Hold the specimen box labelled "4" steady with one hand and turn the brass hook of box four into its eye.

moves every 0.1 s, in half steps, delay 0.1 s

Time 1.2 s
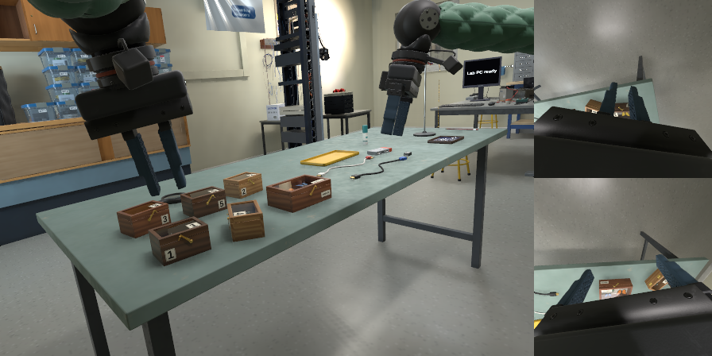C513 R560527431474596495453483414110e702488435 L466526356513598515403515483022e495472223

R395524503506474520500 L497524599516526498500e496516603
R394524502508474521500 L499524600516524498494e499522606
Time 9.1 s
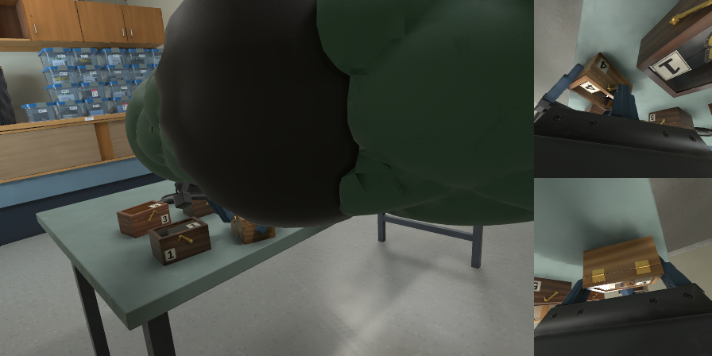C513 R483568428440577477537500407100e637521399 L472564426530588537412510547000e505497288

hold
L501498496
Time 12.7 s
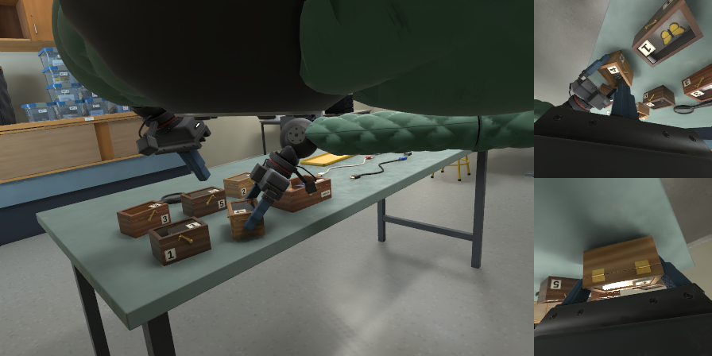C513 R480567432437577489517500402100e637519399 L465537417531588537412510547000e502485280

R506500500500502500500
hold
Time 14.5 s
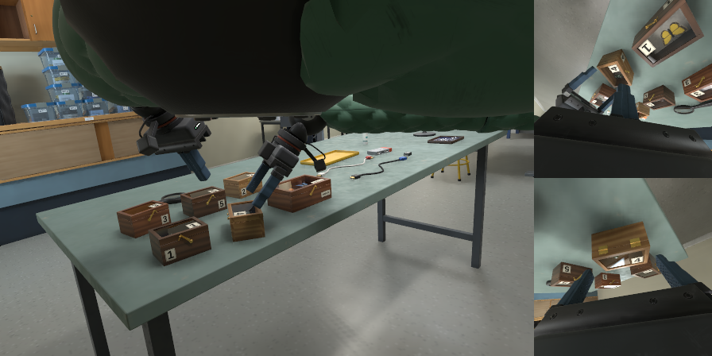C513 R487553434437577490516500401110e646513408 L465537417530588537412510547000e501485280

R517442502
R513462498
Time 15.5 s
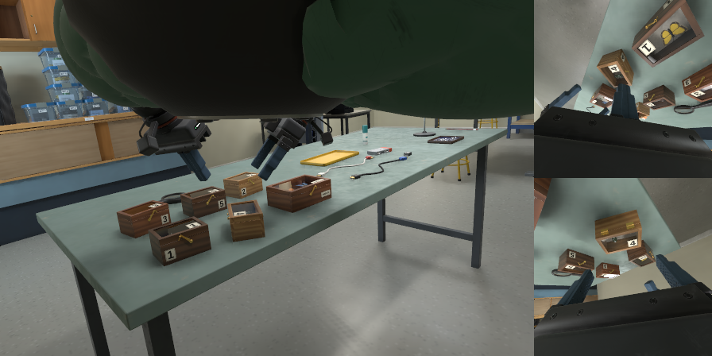C513 R490541434437577490516500401110e650507412 L465537417531588537413510547000e502485280

R506492497
hold
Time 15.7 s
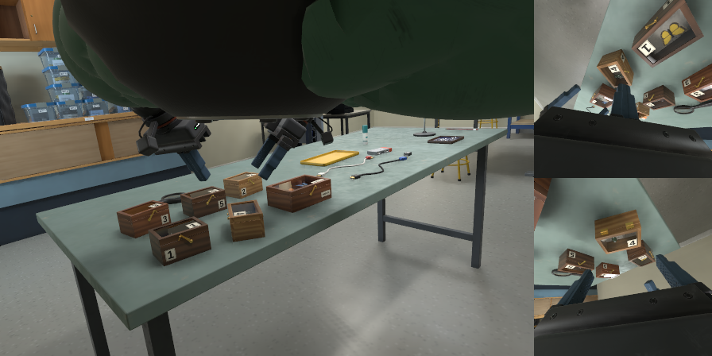C513 R491540434437577490516500401110e650507412 L465538417531588537412510547000e502485280

R504494498
hold
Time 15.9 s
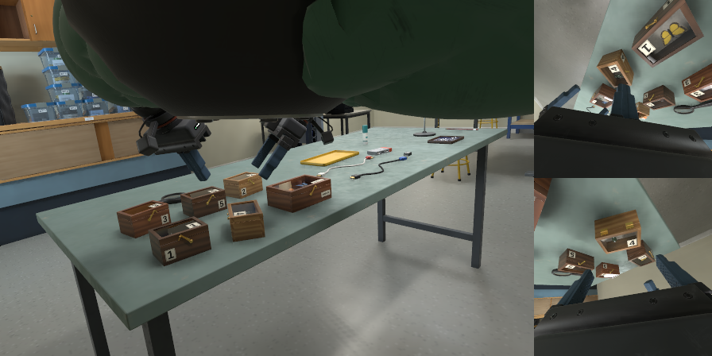C513 R491540434437577490516500401110e650507412 L465537417531588537412510547000e502485280

hold
hold
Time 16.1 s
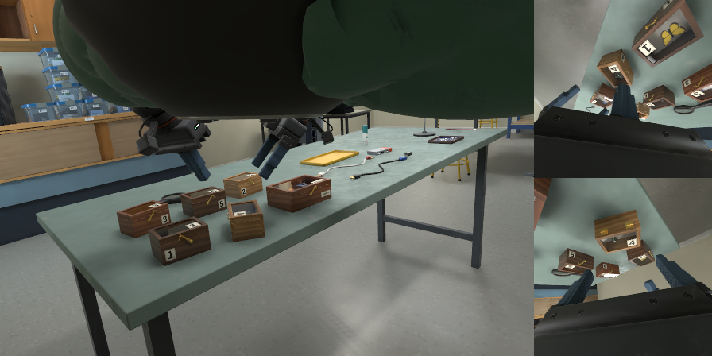C513 R491540434437577490516500401110e650507413 L465538417531588537412510547000e502485280

hold
hold
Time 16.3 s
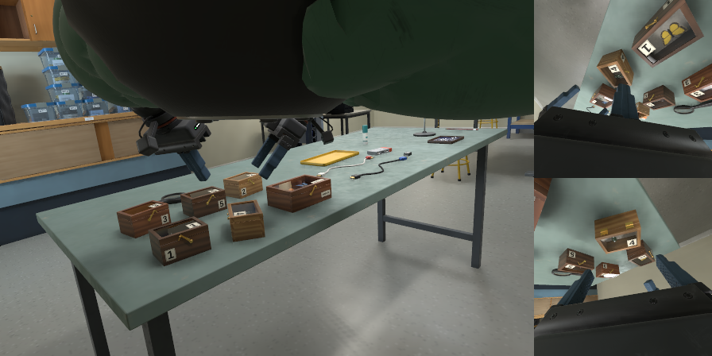C513 R491540434437577490516500401110e650507413 L465538417531588537412510547000e502485280

hold
hold
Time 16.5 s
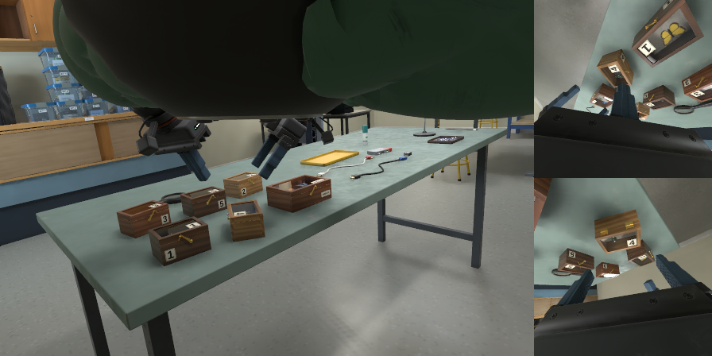C513 R491540434437577490516500401110e650507413 L465538417531588537412510547000e502485280

done
